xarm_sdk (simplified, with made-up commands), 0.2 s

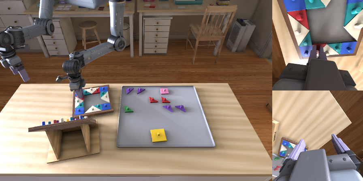R 581 -50 210, 0 0 -100, -16 -99 0, 94. L 442 191 43, 0 0 -100, 92 40 0, 12. Camera 952 838 788, -64 -34 -69, -45 89 -1
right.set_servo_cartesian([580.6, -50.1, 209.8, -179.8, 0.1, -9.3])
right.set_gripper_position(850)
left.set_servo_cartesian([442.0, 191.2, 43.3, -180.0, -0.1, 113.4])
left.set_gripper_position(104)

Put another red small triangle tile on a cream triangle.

right.set_servo_cartesian([580.6, -50.3, 209.9, -179.8, 0.1, -9.3])
left.set_servo_cartesian([442.4, 188.0, 40.3, -180.1, 0.0, 113.3])
left.set_gripper_position(0)
